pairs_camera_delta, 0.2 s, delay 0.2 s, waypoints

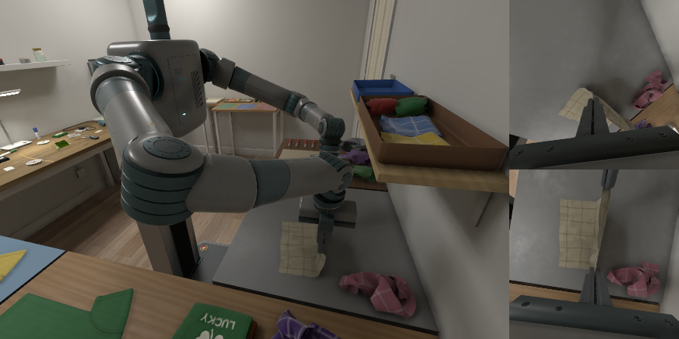R 187 215 665, 10 80 59, 96 7 -26, 2. L 244 118 846, -5 99 14, 59 14 -80, 2. Camera 1377, -5 -89 -46

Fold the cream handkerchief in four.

R: position x=-30 y=-1 z=+8 rotation rx=-0.9 ry=-4.9 rz=-3.6 grip=-2 | L: position x=-40 y=+1 z=+11 rotation rx=+0.1 ry=-0.2 rz=-0.1 grip=-2
